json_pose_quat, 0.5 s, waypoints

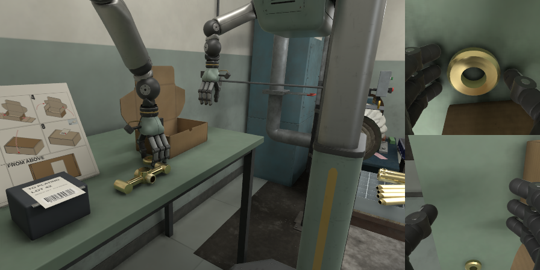R 455 -227 164, 0 0 -100, -2 100 0, 75, tips 0 -47 145, 23 45 147, 0 45 146, -23 45 146. L 431 202 17, -1 0 -100, 99 -16 -1, 67, tips 0 43 145, 23 -41 146, 0 -41 147, -23 -41 147. Base. Camera -155 791 336, 52 -81 -28, -84 -55 2
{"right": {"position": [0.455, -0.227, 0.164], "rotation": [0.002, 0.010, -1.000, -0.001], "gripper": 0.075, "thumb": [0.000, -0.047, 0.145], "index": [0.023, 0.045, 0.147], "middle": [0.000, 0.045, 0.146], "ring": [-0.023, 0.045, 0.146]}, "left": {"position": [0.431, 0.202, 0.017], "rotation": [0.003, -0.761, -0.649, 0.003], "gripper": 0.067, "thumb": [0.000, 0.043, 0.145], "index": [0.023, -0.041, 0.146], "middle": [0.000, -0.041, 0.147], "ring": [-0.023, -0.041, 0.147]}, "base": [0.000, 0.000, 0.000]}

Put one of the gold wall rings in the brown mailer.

{"right": {"gripper": 0.074, "thumb": [0.000, -0.046, 0.145]}, "left": {"position": [0.431, 0.202, 0.016], "rotation": [0.005, -0.761, -0.649, 0.004], "gripper": 0.042, "thumb": [0.000, 0.036, 0.145], "index": [0.023, -0.032, 0.147], "middle": [0.000, -0.033, 0.147], "ring": [-0.023, -0.033, 0.147]}}
